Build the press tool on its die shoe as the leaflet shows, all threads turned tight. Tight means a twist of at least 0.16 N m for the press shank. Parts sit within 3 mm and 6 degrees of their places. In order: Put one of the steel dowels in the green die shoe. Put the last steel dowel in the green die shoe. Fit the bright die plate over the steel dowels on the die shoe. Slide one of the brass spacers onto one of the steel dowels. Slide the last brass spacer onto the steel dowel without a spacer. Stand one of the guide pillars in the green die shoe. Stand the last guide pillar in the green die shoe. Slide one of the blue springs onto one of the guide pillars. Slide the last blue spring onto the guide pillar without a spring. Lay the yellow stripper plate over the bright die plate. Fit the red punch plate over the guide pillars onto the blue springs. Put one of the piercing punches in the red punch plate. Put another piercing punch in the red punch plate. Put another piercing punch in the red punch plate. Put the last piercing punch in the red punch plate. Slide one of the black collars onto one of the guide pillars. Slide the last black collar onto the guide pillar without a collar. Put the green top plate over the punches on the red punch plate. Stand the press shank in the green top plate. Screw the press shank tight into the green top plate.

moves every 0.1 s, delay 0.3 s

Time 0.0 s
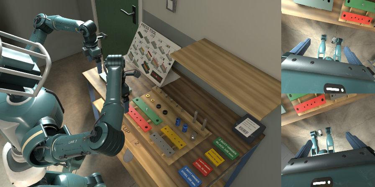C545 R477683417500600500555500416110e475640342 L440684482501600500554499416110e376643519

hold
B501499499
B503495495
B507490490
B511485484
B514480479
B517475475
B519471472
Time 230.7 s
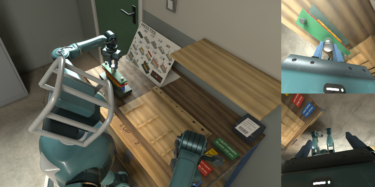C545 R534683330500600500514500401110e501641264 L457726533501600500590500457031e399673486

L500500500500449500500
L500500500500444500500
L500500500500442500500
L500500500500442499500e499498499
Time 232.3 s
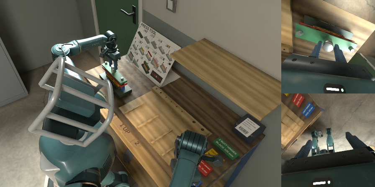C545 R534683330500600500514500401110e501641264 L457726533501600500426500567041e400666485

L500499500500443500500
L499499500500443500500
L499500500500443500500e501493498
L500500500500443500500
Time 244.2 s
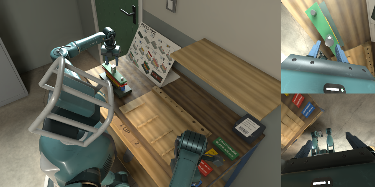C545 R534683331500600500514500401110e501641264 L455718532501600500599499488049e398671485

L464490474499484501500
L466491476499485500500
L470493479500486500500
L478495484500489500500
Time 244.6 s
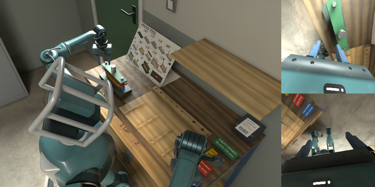C545 R534683330500600500514500401110e501641264 L443712524500600500600500507049e388669477

L486497490499493500500
L492498495499497500500e495503495
hold
hold
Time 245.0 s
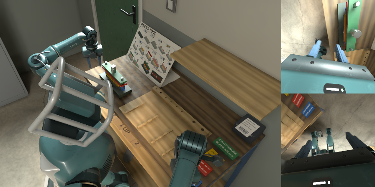C545 R534683330500600500514500401110e501641264 L432709515501600501597499525049e378667466

L500501500
hold
L500500500
hold
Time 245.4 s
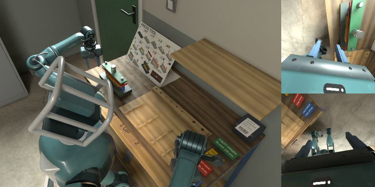C545 R534683330500600500514500401110e501640264 L431709515501600500596499527049e377668464

hold
hold
hold
hold
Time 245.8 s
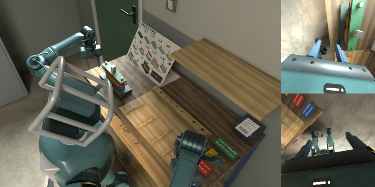C545 R534683330500600500514500401110e501640264 L431709515501600500596499526049e377668464

hold
hold
hold
hold
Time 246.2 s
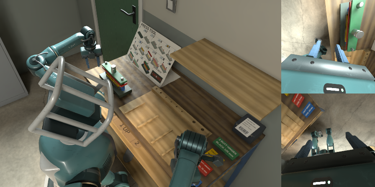C545 R534683330500600500514500401110e501640264 L431709515501600500596500526049e377668464

done
